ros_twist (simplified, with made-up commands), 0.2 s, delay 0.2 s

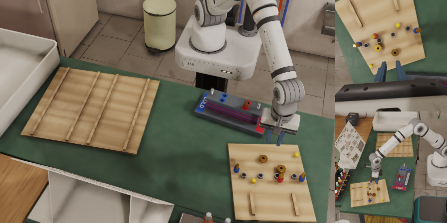R 568 349 125, 0 0 -100, 2 -100 0, 23. Base. Camera 1456 284 1156, -64 -22 -74, -32 95 0

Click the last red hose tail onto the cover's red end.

twist: {linear: {x: 0.086, y: 0.064, z: -0.075}, angular: {x: 0.00, y: 0.00, z: -0.04}}
gripper: {position: 0.023}
cmd_vel: {linear: {x: 0.000, y: 0.000}, angular: {z: 0.00}}
